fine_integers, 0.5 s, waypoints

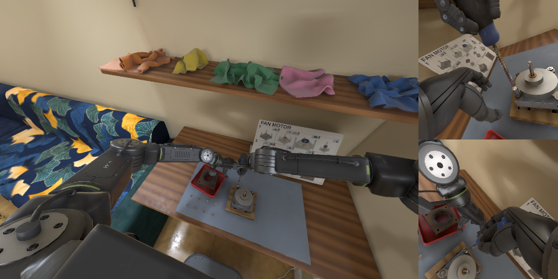R 478 6 247, -9 9 -99, 95 29 -6, 18, tips 13 22 104, 20 51 106, 5 56 105, -9 36 47, -18 35 43. L 517 37 127, -8 -32 -94, -58 78 -22, 49, tips 13 -8 104, 20 -70 106, 5 -70 105, -8 -34 55, -18 -33 50. Base. Camera 131 28 753, 66 23 -71, 33 -94 0
47841,645,24720,-17974,-24243,-273,1834,1264,2236,10440,2011,5052,10563,464,5607,10527,-860,3598,4704,-1815,3462,4298,51699,3720,12679,8829,-28017,4293,4891,1262,-846,10449,1968,-6987,10560,538,-7007,10536,-807,-3388,5547,-1801,-3261,4998,0,0,0

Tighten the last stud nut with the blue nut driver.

47480,452,25145,-8736,-28840,575,298,1306,3321,10188,2015,4829,10442,460,4627,10113,-849,3568,4706,-1781,3463,4303,51675,3680,12694,8830,-28022,4281,4956,1265,-854,10450,1969,-7003,10561,539,-7022,10538,-810,-3383,5521,-1787,-3262,5007,0,5,3
